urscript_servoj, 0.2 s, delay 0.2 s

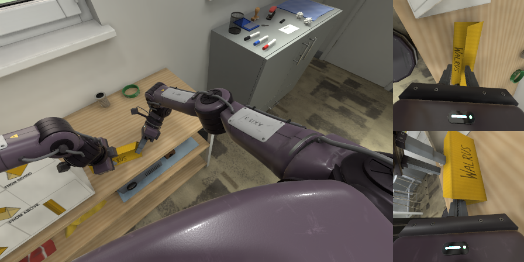R joints 69 -6 -105 21 -64 58 47, 507 84 28, -40 71 -58, 82 0 -57, 1. L joints 94 45 -117 113 -57 -25 63, 482 177 71, 34 0 -94, 94 1 34, 31. Torso joints 711. Base. Camera 122 -25 650, 51 -21 -83, -38 -93 0
servoj([1.2051, -0.1102, -1.8343, 0.3690, -1.1108, 1.0130, 0.8167]) # right
rq_move(253) # right
servoj([1.6354, 0.7913, -2.0370, 1.9657, -1.0034, -0.4339, 1.1033]) # left
rq_move(183) # left
set_torso([0.711])
set_base([0.000, 0.000, 0.0000])

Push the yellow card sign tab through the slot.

servoj([1.2030, -0.1120, -1.8356, 0.3651, -1.1069, 1.0103, 0.8201]) # right
rq_move(255) # right
servoj([1.6022, 0.7854, -2.0492, 1.9479, -0.9705, -0.4540, 1.0832]) # left
rq_move(184) # left
set_base([0.000, 0.000, -0.0005])
